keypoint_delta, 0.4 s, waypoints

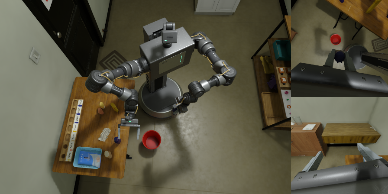R -176 1212 205, -8 38 -92, -98 -21 0, 110. L 140 1319 417, -41 91 -11, -25 0 97, 28. Base. Camera 2344, -5 93 37, 100 5 0

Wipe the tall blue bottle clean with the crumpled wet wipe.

R499500500 L499500500504500488498500512 B518498360
